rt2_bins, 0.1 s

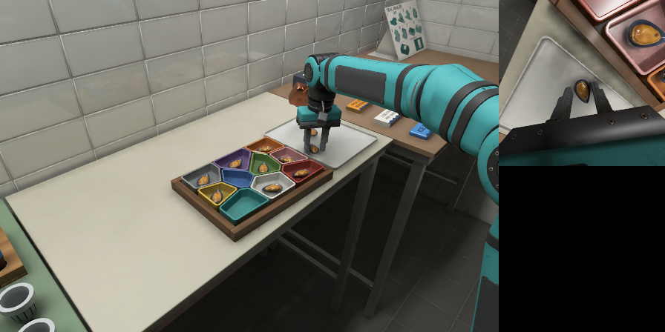R 713 -229 22, 0 0 -100, 49 87 0, 36. Camera 146 433 539, 66 -50 -57, -60 -80 0

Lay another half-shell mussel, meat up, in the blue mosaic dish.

0 128 128 128 128 128 128 172
